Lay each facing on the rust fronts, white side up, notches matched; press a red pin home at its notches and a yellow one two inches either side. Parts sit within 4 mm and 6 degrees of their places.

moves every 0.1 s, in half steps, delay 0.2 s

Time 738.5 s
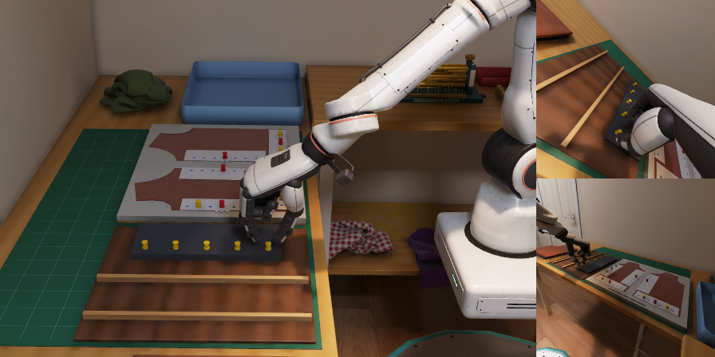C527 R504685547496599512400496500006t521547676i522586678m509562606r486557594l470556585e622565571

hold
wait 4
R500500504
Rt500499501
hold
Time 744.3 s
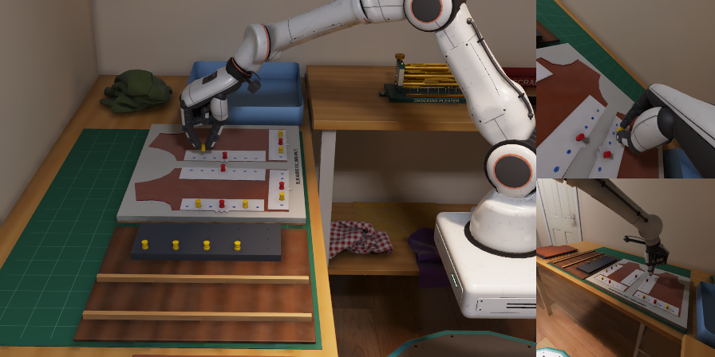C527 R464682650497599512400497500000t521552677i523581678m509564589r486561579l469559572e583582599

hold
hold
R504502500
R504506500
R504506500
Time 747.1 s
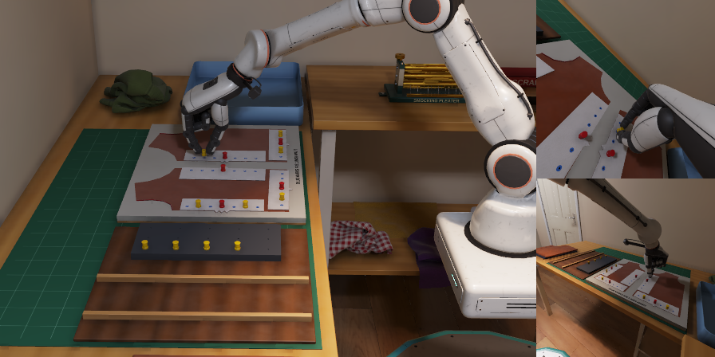C527 R464686651497599512400497500000t521553676i523581678m509564589r486561579l469559572e582583600

R502502500t501513496i502486495
Rt502515495i503484494
Rt501508498i501492498
Rt500500501i500501500
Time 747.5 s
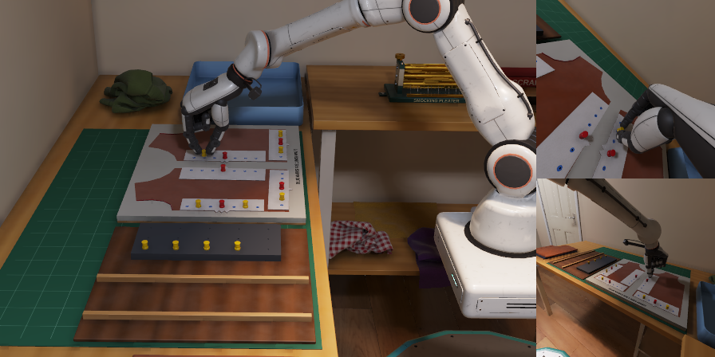C527 R464686650496599512400496500000t521553676i523580678m509564589r486561579l469559572e582583600

Rt500499500i500501500
Rt500499500i500502500
Rt500498499i499502500
Rt500497500i499503500
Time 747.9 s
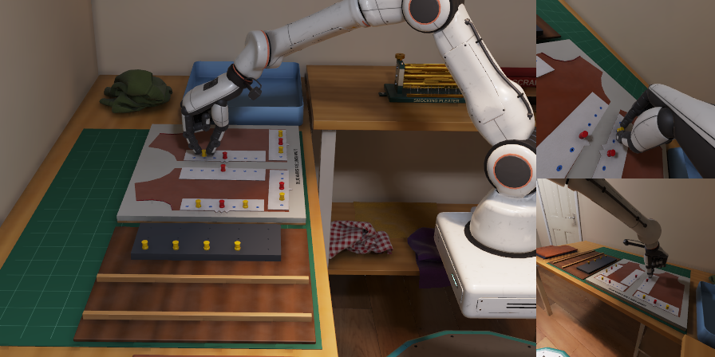C527 R464686651497599512400497500000t521551677i523582678m509564589r486561579l469559572e582583600

Rt500497500i499503500
Rm500498504r500498503l501498503
Rt500498500m500499505r500499505l500499505
Ri500501500m500498511r500495507l501496506
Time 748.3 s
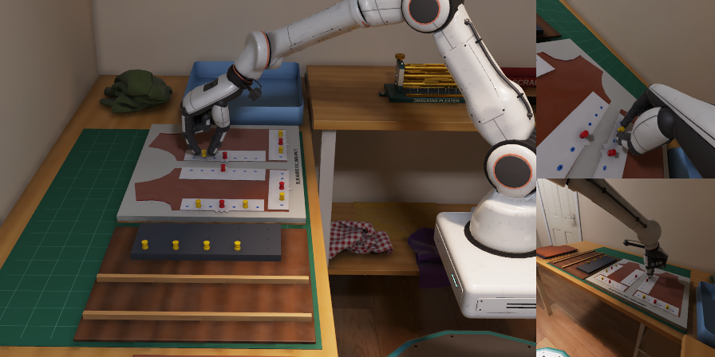C527 R464686651497599512400497500005t521549676i522585678m509564589r486561579l469559572e582583600

R500492500496500498500m499501507r500498508l501498507
R500482500493500495500m500500504r500500505l500500505
R506476503491500491500m500500503r500501505l501500505
R512476503489500489500m500500503r500500503
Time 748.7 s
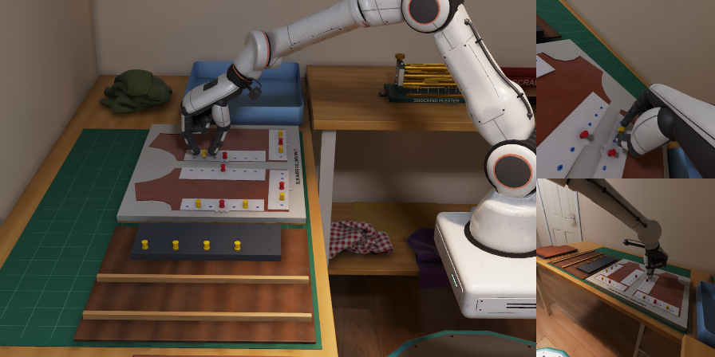C527 R464685650498599510400498500006t521547676i522587678m509563599r486557588l469555580e582584601

R518482504489502491500m499500503r500500503l501500502
R520492504489502491500m499500503r500499502l500500501
R516500502491500493500m500500503
R508510501
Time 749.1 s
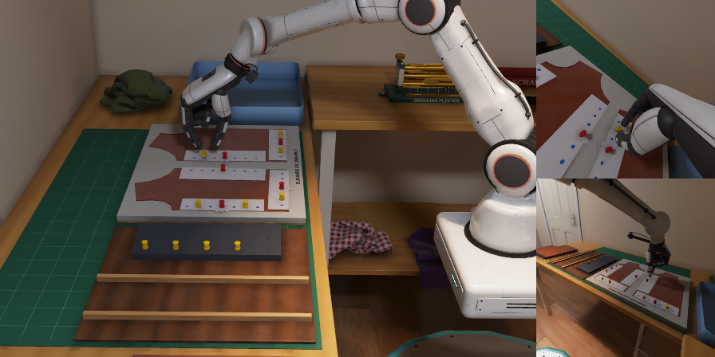C527 R467681651505600503400505500006t521547676i522587678m509562602r486558593l470556584e581585603

R502516498m500500502
R502524498500500498500
R502526498l501500500
hold
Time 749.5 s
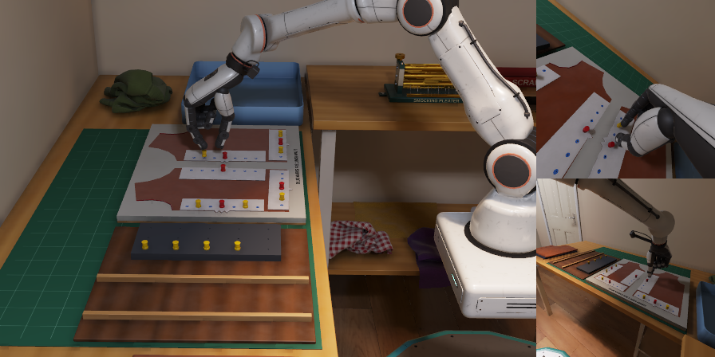C527 R468683651507600500400507500005t521547676i522585678m509562605r486557594l469555584e580586604

R506518499i499503501
hold
Ri499504501
R507512493i499505502
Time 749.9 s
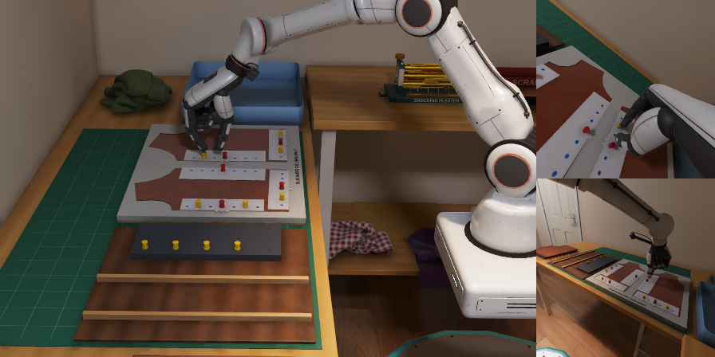C527 R468684651507600499400507500005t521547676i522584677m509562606r486557594l470555584e580586604

R508502485
R510492467500500498500i499505502
R513484443502500500500
R515472425504500502500i500501500
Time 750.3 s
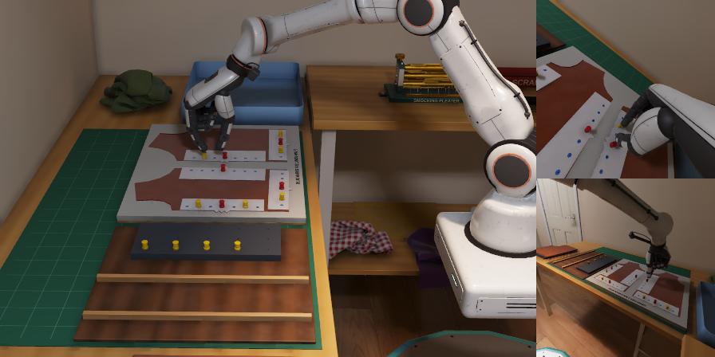C527 R469683648507600499400507500007t521547676i522588679m509562606r486557594l470555584e581584602

R519470412504500502500i500498499
R520476402504500502500i500497499
R521482396503498504500i500498499
R521488398503498504500
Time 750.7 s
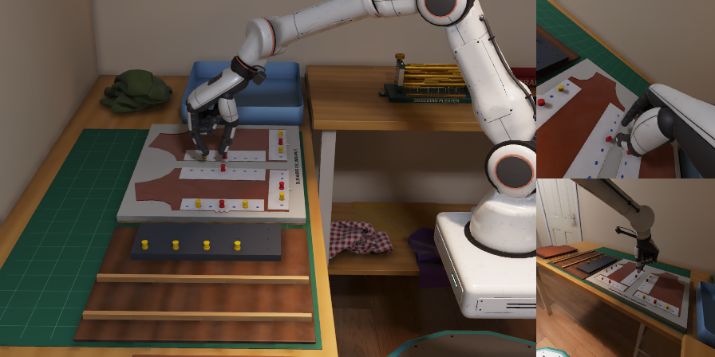C527 R472678630505600502400505501006t521547676i522587679m509562606r486557594l470555584e590576591

R522494400504500502500
R522498400502500502500
R522498400502500502500
R522498402504500502500
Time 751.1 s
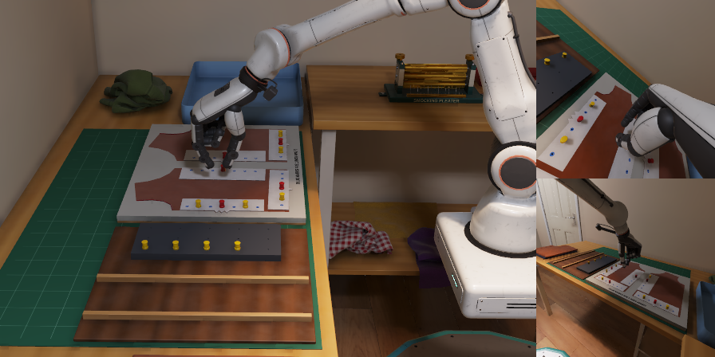C527 R477677607501600506400501501006t521547676i522586678m509562606r486557594l470555584e600570582

R522498400
R523500398502498502500
R522500400502498502500
R522500400502500502500
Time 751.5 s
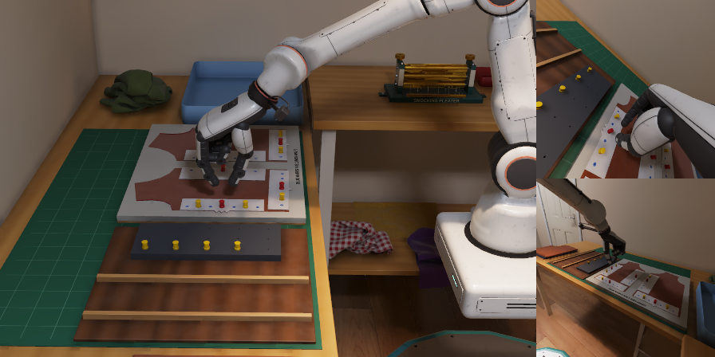C527 R481677586499600509400499500006t521547676i522586678m509562606r486557594l470555584e607568575

R523498398504500502500
R522502400
R522506402502500502500
R521512412
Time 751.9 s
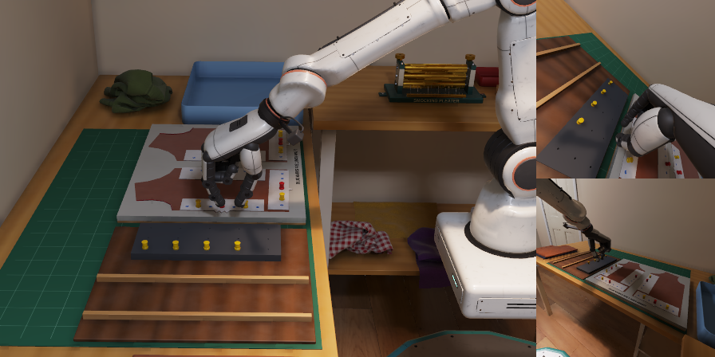C527 R485677564497599512400497500006t521547676i522586678m509562606r486557594l470555584e612567571

R517514424
R512520447
R507526475
R503522494
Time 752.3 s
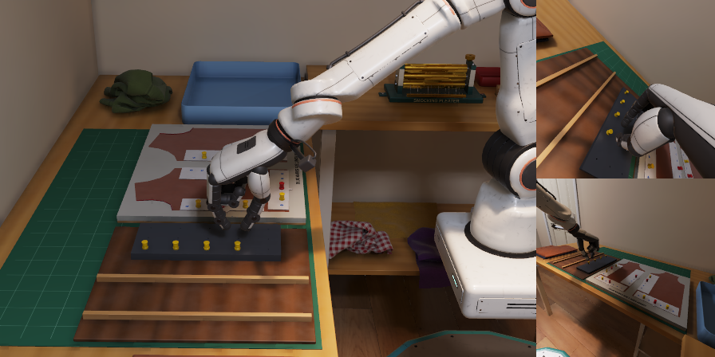C527 R489680547496599514400496500006t521547676i522586678m509562606r486557594l470555584e611567568

hold
hold
hold
hold
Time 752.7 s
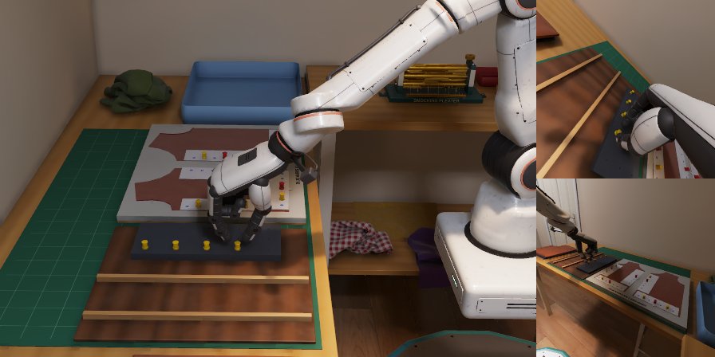C527 R489683546497599513400497500006t521547676i522586678m509562606r486557594l470555584e610567568

hold
R500500504
hold
hold
R502498502
